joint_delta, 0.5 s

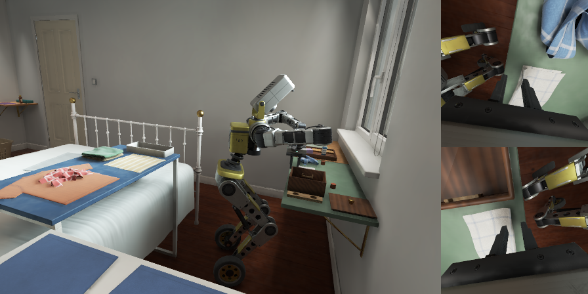R joints 106 39 -101 138 -83 80 23, 271 -112 816, 0 0 -100, -96 28 0, 28. L joints 101 39 -98 122 -78 74 -29, 336 76 821, -6 -19 -98, 94 -33 0, 31. Torso joints 256. Base. Camera -203 -1508 1287, 2 97 -26, 100 0 6

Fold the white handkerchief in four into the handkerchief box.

R494432538361540533112512 L542604539407581604319506 B500500500
